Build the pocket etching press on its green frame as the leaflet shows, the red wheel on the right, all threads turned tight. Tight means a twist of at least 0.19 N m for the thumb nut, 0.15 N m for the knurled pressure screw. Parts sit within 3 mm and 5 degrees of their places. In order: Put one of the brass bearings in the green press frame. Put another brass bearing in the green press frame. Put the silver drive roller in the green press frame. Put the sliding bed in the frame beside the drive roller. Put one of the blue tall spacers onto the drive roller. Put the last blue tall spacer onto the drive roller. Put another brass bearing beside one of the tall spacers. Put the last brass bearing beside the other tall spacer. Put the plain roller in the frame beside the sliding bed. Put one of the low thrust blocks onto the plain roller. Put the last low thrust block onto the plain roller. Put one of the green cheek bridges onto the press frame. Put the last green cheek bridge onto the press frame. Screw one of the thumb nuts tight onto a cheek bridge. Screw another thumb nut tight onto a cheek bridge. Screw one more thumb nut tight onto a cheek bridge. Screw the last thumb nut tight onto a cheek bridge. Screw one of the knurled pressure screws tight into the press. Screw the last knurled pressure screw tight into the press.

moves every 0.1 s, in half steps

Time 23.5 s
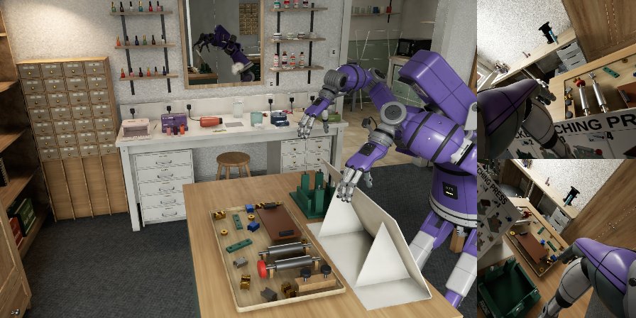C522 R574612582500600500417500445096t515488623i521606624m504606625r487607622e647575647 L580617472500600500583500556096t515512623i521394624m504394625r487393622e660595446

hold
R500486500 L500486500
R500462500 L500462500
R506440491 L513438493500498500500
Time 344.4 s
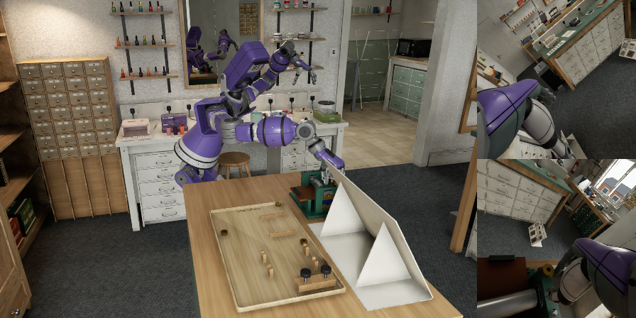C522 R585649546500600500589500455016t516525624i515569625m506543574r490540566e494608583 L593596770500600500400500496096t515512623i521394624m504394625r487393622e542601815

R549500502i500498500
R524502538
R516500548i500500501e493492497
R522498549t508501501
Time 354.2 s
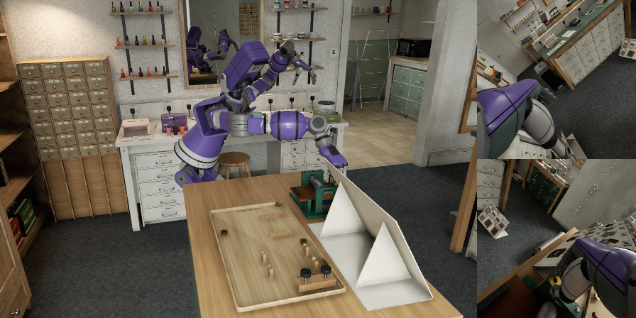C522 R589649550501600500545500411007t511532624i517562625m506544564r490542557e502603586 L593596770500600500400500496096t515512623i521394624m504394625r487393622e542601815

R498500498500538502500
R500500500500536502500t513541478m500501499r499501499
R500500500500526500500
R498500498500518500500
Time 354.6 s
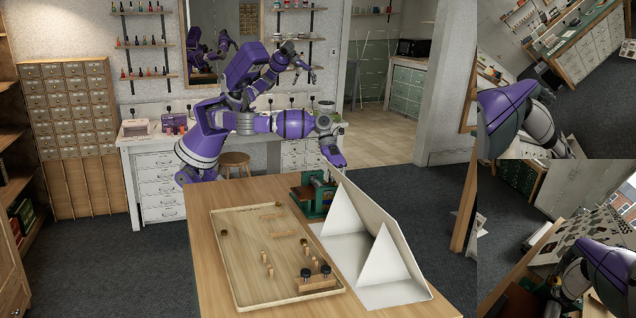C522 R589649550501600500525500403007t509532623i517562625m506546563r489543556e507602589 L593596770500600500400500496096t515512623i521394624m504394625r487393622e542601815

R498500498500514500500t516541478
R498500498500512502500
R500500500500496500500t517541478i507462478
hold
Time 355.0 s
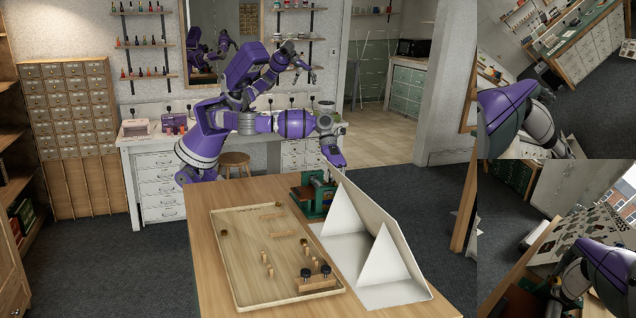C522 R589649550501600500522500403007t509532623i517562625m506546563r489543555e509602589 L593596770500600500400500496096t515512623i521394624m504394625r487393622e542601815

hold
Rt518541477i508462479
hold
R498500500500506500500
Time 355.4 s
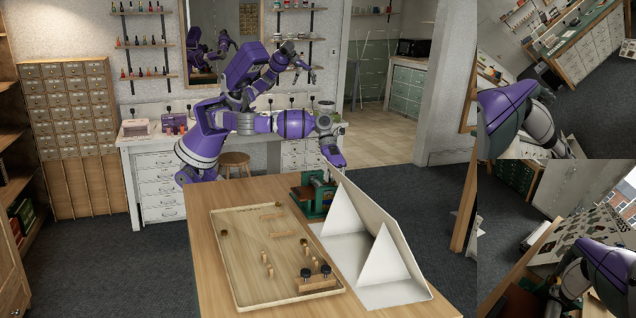C522 R589649550501600500523500403008t512531624i516562625m506546562r489543555e508602589 L593596770500600500400500496096t515512623i521394624m504394625r487393622e542601815

R498500500500518502500
R498500500500526502500
R498500500500518502500
hold
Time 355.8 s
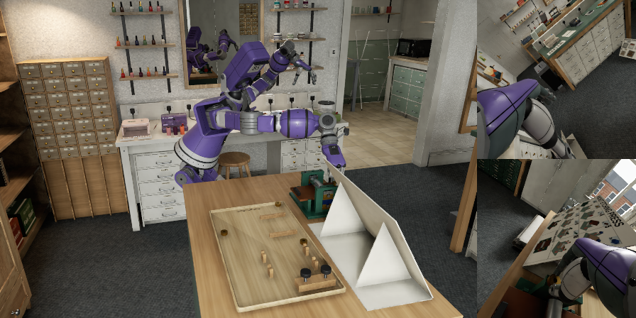C522 R589649550500600500511500401008t512531624i516562625m506546562r489543555e511602591 L593596770500600500400500496096t515512623i521394624m504394625r487393622e542601815

hold
R498500500500502500500t512529488i505473489
R498498500t503507498i501493498
Rt500499500i501500500
R498496500t500499500i500501500
Rt501499500i500502500
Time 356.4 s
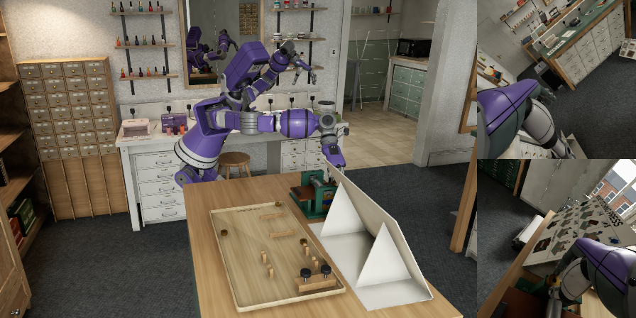C522 R588649550500600500510500401011t512529624i516565626m506546562r489543555e511602591 L593596770500600500400500496096t515512623i521394624m504394625r487393622e542601815

Rt501498500i500502500
Rt501493500i500505500m500500502r500499503
R502500500t502495500i500505500m500498507r501498506
Ri500503500m500498507r501497507
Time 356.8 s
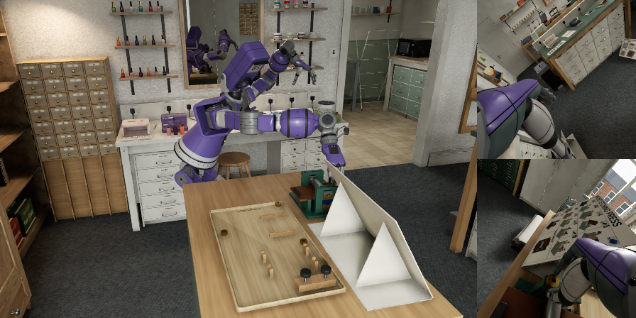C522 R588648550500600500510500400019t513524624i516570626m506545565r490542559e511602591 L593596770500600500400500496096t515512623i521394624m504394625r487393622e542601815

R500496500t501498500i499502500m500499507r500499506
R500476500t501499500m500500505r500500504
R495458503m500500502r500500503
R463460518498496502500m500500502
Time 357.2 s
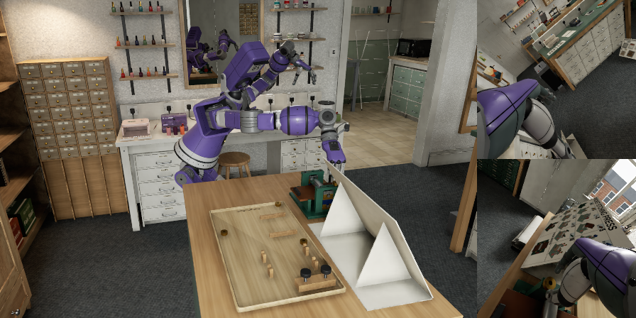C522 R588644550500600500510500400020t515523624i515572626m506543573r490540565e511600591 L593596770500600500400500496096t515512623i521394624m504394625r487393622e542601815

R429476533499490506500e417486464
R406496541500488508500e398496459
R401512545500488508500e399508465
R399520545500488508500e405516472
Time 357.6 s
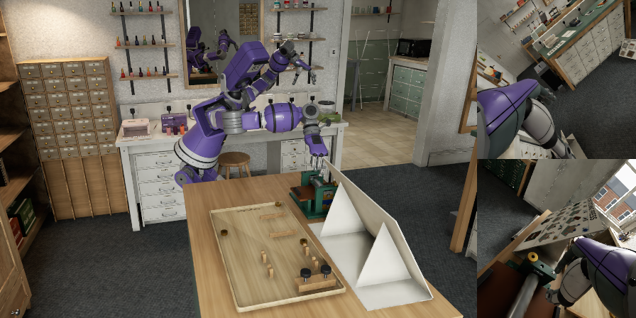C522 R570642559496600498518499402020t515522624i515572626m506543574r490540566e492600583 L593596770500600500400500496096t515512623i521394624m504394625r487393622e542601815

R397520543500486510500
R392522532500486510500
R392524520500484512500
R391526508500484512500
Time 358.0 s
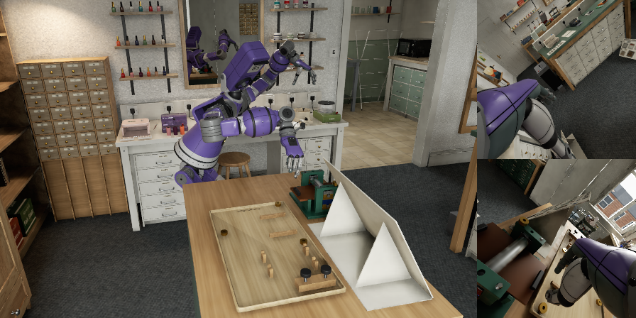C522 R548646565490599496529499404020t515522624i515572626m506543574r490540566e471606580 L593596770500600500400500496096t515512623i521394624m504394625r487393622e542601815

R390528500498484513500
R392528489498484511500
R395528476498482511500
R402528461496482511500e405552535
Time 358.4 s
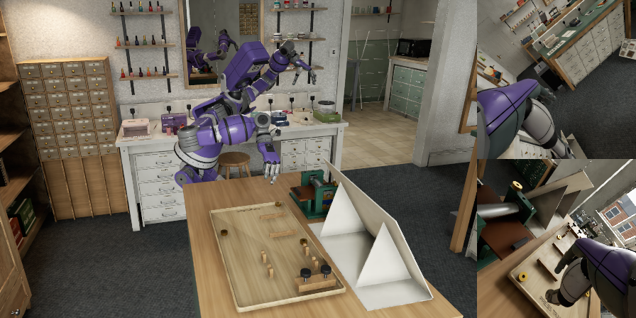C522 R524652563483598492541500409020t515522624i515572626m506543574r490540566e448616584 L593596770500600500400500496096t515512623i521394624m504394625r487393622e542601815

R408526447496484511500e416552539
R414526436496484511500
R419526431494484509500
R425526423494484509500
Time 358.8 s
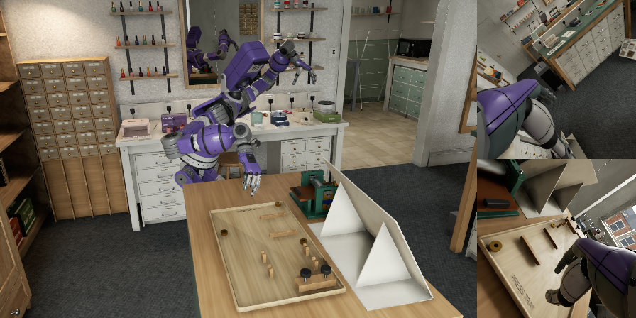C522 R505658550477596486552500414020t515522624i515572626m506543574r490540566e431625593 L593596770500600500400500496096t515512623i521394624m504394625r487393622e542601815

R436524417495486507500e468514525
R443522408495488507500e481512516
R448522406493488506500e491506508
R453520408493488506500e500500500
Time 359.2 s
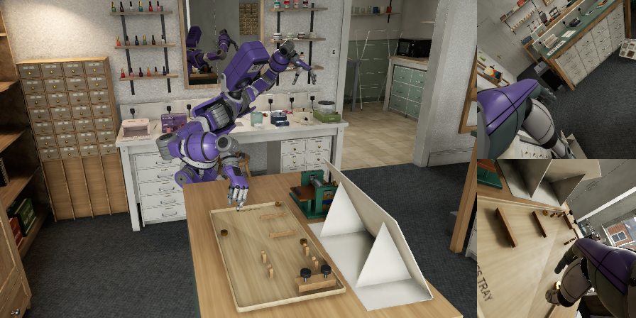C522 R493662533474595481559501419020t515522624i515572626m506543574r490540566e426627596 L593596770500600500400500496096t515512623i521394624m504394625r487393622e542601815

R456520415495488505500e507500494
R468514435497490505500
R479510457496494503500
R489504478
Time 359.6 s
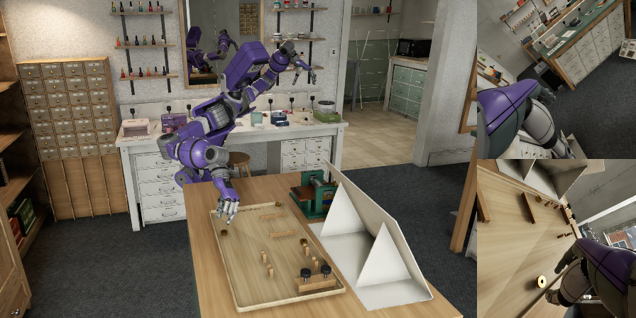C522 R484666516472593476565501424020t515522624i515572626m506543574r490540566e427627595 L593596770500600500400500496096t515512623i521394624m504394625r487393622e542601815

hold
R502500500
hold
hold
hold
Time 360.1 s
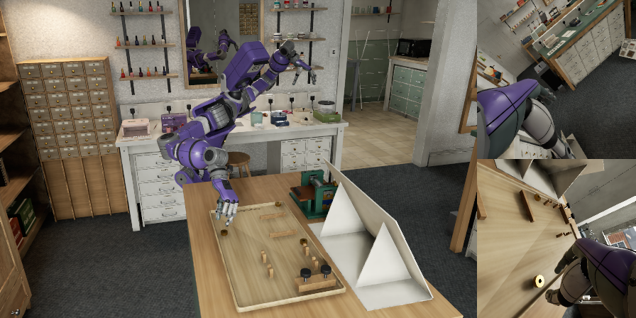C522 R484666515472593476566500424020t515522624i515572626m506543574r490540566e427627595 L593596770500600500400500496096t515512623i521394624m504394625r487393622e542601815

R504516497500498500500
R505532495
R503538495500498500500
R502536498
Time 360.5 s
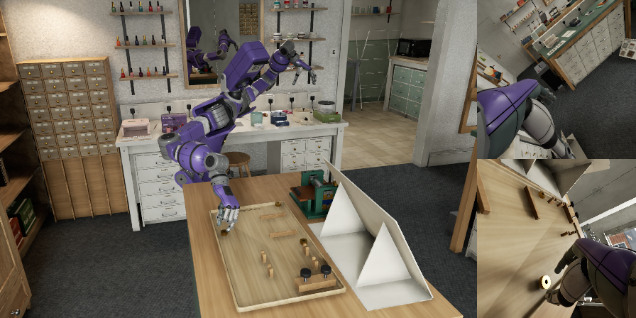C522 R485671514472593475566500425020t515522624i515572626m506543574r490540566e428626595 L593596770500600500400500496096t515512623i521394624m504394625r487393622e542601815

R500534500
R500528500e500510502
R500516500
hold
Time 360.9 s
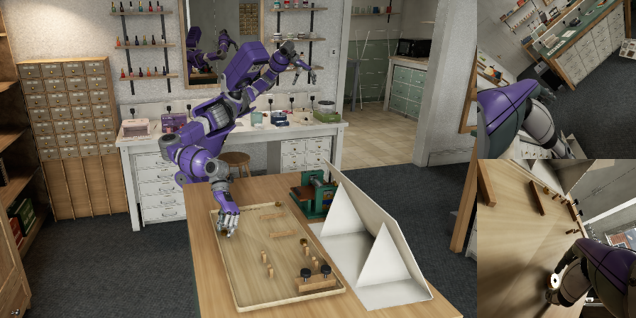C522 R485677514472593475567500425020t515522624i515572626m506543574r490540566e428628595 L593596770500600500400500496096t515512623i521394624m504394625r487393622e542601815

hold
hold
Rt500504501i500494500
hold
Rt500505500i500494500
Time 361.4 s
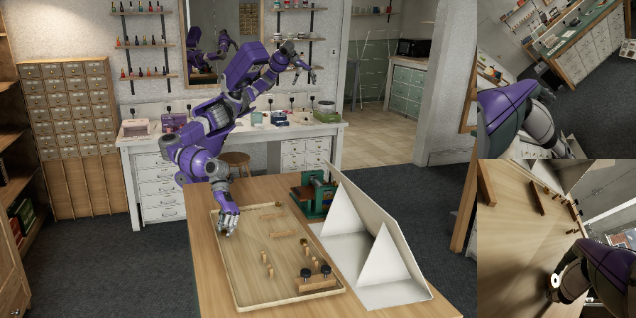C522 R485677514472593475567500425015t515526625i515567626m507543574r490540566e428628595 L593596770500600500400500496096t515512623i521394624m504394625r487393622e542601815

Rt500506500i500494500
Rt500506500i501494500
Rt500501499i500497499
Rt501505498i501493498m500500499r500500499
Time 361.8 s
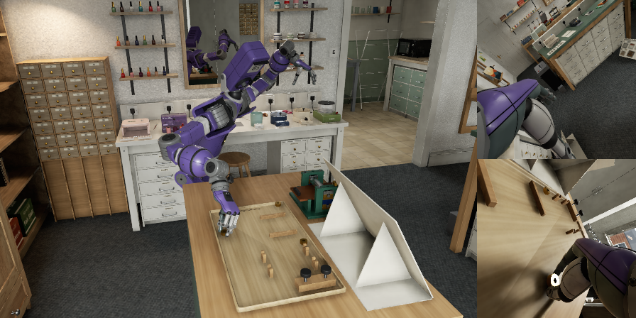C522 R485677514472593475567500425011t515528625i515564626m506543574r490540566e428628595 L593596770500600500400500496096t515512623i521394624m504394625r487393622e542601815

Rt501510497i502489497m500500497r500500497
Rt501513497i502489497
Rm500500497r500500497
Rt501511497m500500497r500500497
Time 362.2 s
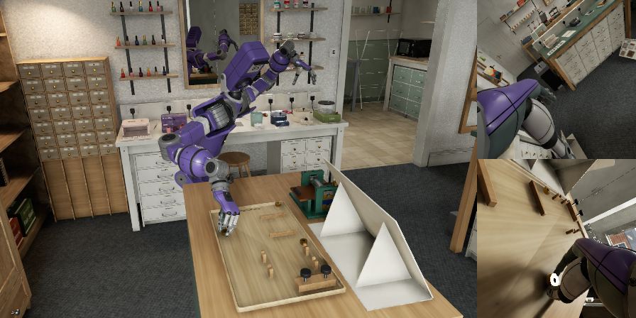C522 R485677514472593475567500425009t515529624i516563626m507544570r490540562e428628595 L593596770500600500400500496096t515512623i521394624m504394625r487393622e542601815

Rt501507498i501494498m500500497
Rt500505499i500495499m500500497r500500497
Rm500500497r500501498
hold
R502488500t501506499m500501500r500501500
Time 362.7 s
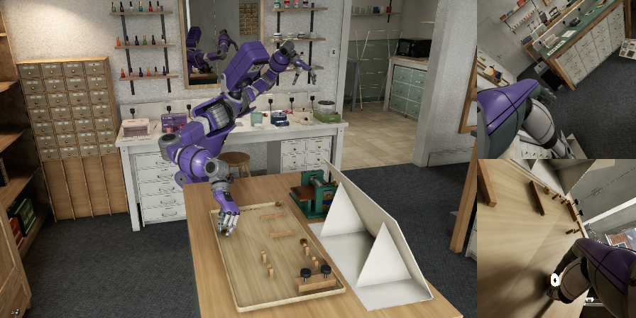C522 R485677514472593475567500425010t515528624i515564626m507544566r490541559e428628595 L593596770500600500400500496096t515512623i521394624m504394625r487393622e542601815

R502464500
R520446508500490500500
R551440522500472500500
R578446533500458500500
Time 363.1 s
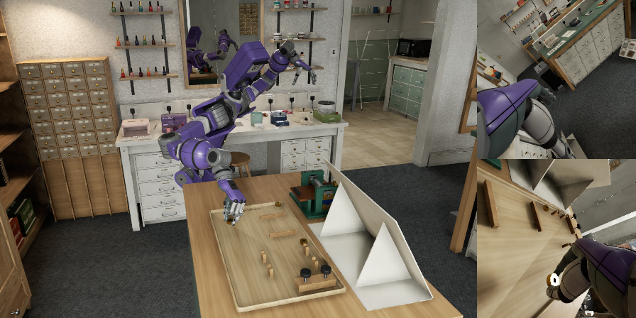C522 R492666517476593471576500435011t515529624i515564626m507544567r490541559e428626594 L593596770500600500400500496096t515512623i521394624m504394625r487393622e542601815

R593458538500452500500e525494483
R600464541500448500500t500507498i501493498
R600466541500446500500t500506499i501494498
R600466539500446500500t500507498i501493498
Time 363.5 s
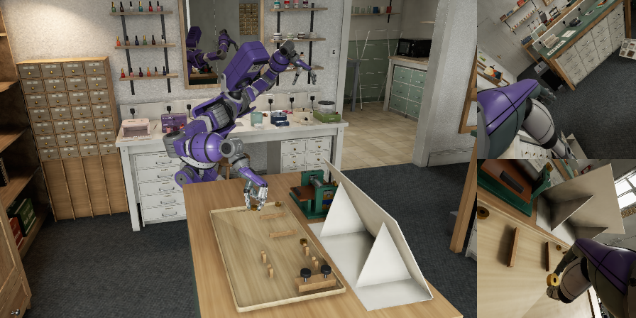C522 R514658525488593464595500469011t515529624i515564626m507545567r490541559e435623590 L593596770500600500400500496096t515512623i521394624m504394625r487393622e542601815

R600466539502448498500t500508498i501492498m500500499r500501499
R598468539502448498500t500509498i501491498m500500498r500501498
R600468541500446500500t501510498i502489497m500500497
R598470539500448500500t501511497i502488496r500501498
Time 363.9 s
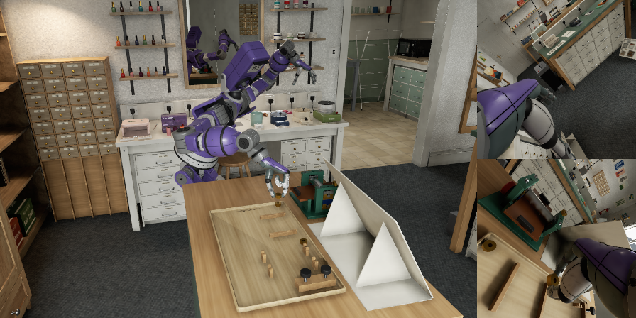C522 R536651534503593463600500509010t515529624i515563626m507545564r490542557e446617584 L593596770500600500400500496096t515512623i521394624m504394625r487393622e542601815

R602468541500446500500t501512497
R599470537500446500500
R597470537500448498500m500501499
R597474537500448498500e595460497
